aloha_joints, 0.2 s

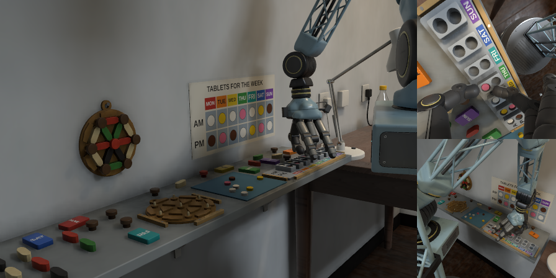R joints 78 39 34 125 -38 34 -141, 376 -367 29, -7 10 -99, -58 80 13, 24, tips 0 -26 158, 30 118 163, 0 22 160, -30 120 161. Torso joints 490. Camera 169 947 340, 37 -91 -19, -93 -37 -4
[1.365, 0.688, 0.594, 2.185, -0.660, 0.598, -2.463, 0.16, 0.000, -0.026, 0.158, 0.030, 0.118, 0.163, 0.000, 0.022, 0.160, -0.030, 0.120, 0.161, 0.490]

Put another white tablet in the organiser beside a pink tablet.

[1.365, 0.688, 0.594, 2.185, -0.660, 0.598, -2.463, 0.16, 0.000, -0.025, 0.158, 0.030, 0.123, 0.159, 0.000, 0.023, 0.160, -0.030, 0.125, 0.157, 0.490]
